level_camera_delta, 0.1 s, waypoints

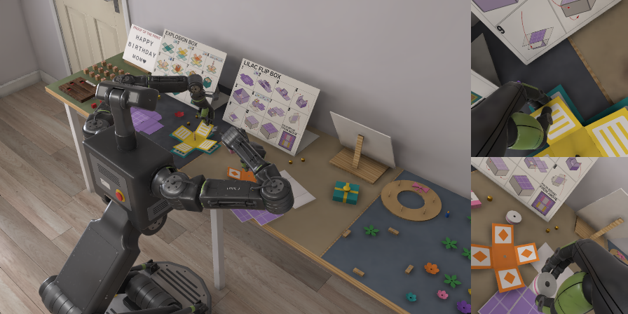R 47 1195 1417, 0 100 1, 69 -1 73, 28, tips 15 25 124, 24 69 125, 6 68 125, -10 43 56, -22 42 51. L -156 1294 1808, -24 91 -35, -53 -42 -73, 0, tips 23 -67 107, 26 -80 126, 7 -77 127, -10 -40 66, -22 -39 60. Base. Camera 1340, 0 63 78, 100 1 0

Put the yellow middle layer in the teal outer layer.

R500500500498499500485t500509498i499494498m500496499r500500500l500500500 L512478515500500501509t497520510i500500500m500507499r500500500l500500500 B500500500
